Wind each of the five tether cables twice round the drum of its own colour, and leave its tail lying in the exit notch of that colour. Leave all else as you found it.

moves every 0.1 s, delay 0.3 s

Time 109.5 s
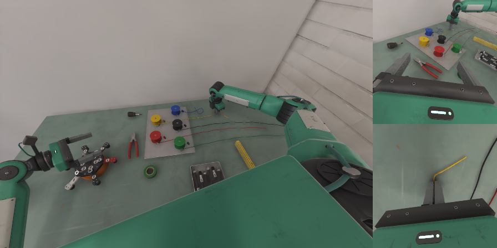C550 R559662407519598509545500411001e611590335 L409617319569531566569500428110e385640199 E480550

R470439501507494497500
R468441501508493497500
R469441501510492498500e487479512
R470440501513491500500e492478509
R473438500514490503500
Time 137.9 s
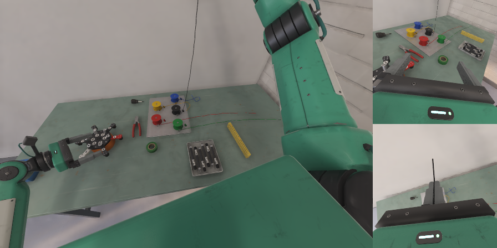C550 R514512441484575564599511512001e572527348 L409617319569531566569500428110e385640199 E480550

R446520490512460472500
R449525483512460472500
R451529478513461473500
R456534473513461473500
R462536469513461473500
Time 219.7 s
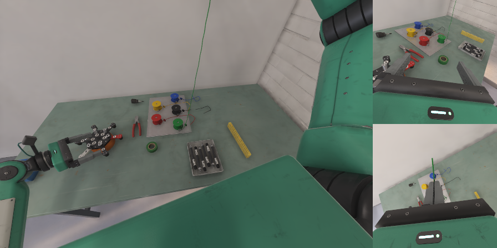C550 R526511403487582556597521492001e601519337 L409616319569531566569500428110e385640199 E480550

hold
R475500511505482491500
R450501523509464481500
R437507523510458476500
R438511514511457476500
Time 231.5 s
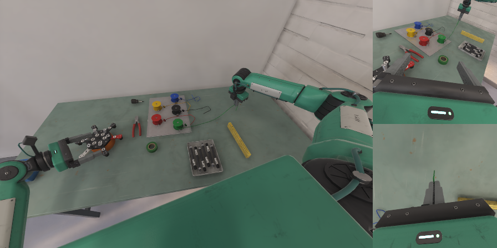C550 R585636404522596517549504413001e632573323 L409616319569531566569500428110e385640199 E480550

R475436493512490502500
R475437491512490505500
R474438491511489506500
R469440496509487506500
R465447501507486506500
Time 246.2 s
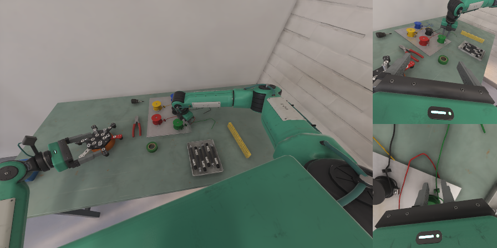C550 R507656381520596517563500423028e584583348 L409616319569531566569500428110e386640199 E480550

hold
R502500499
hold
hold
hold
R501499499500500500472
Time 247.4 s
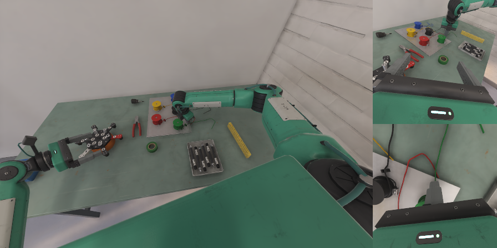C550 R508656381520597517563500423000e585583348 L409616319569531566569500428110e386640199 E480550

R499508501
R499505500500500501500
R500502500
R501495499
R501484499
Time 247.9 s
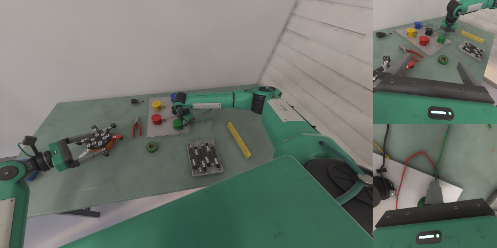C550 R507660381517597515563500423000e585585348 L409616319569531566569500428110e386640199 E480550

R501470499501500499516
R501458498502500496500e497478506
R499458496504500494525
R494466493506500494500
R494479493505500495500
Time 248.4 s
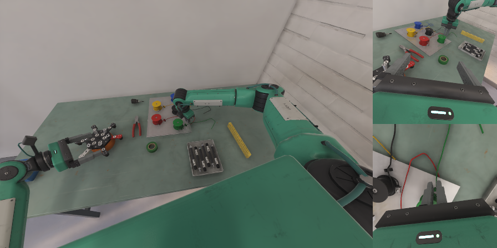C550 R507652381518597516563501423016e586583348 L409616319569531566569499428110e386640199 E480550

R497490497
hold
hold
hold
R502488498504492495515
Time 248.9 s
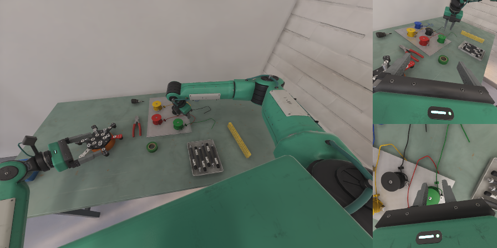C550 R505639379526594522563501423033e582575351 L409616319569531566569499428110e386640199 E480550

R503477496509483490531
R505472492512480489500
R508474488513480490517
R512476484513480491500
R515478481514480492515
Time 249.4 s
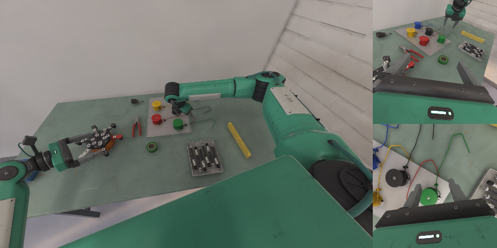C550 R506633378530589534575500434064e581572351 L409616319569531566569500428110e386640199 E480550

R519480476515480493500e519478497
R521482472515480494515e517471496
R525483468515480495500e523476494
R525485467514481497500e525487492 Le499499501
R517491477508489499500
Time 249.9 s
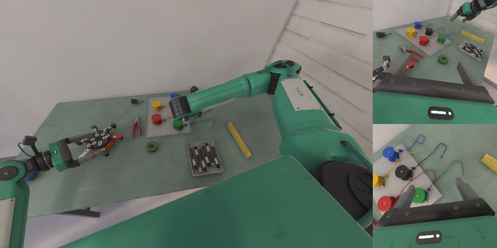C550 R513621368523571566594501467105e588562350 L409616319569531566569499428110e386640199 E480550

R507498491503497499500
R500499500
hold
hold
hold
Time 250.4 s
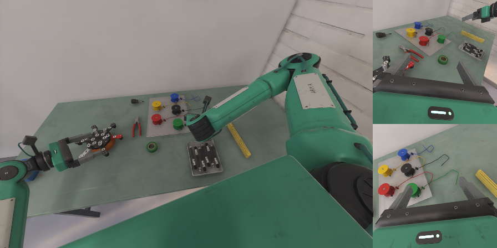C550 R521617357510558581599500488109e596555348 L409617319569531566569500428110e385640199 E480550

hold
hold
hold
hold
hold
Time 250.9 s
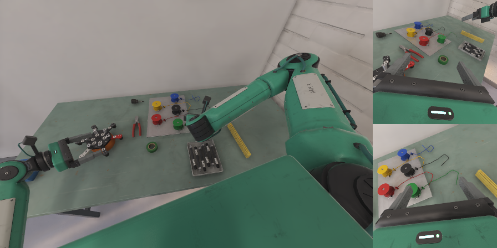C550 R521616357510558581599500488109e596555348 L409616319569531566569500428110e385640199 E480550

hold
hold
hold
hold
hold
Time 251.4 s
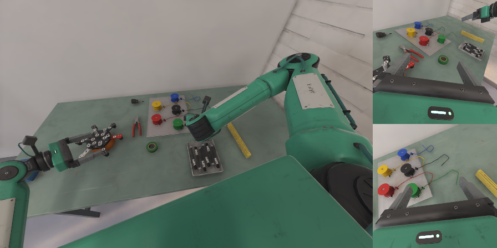C550 R521616357510559580599500488109e596555348 L409616319569531566569500428110e385640199 E480550

done
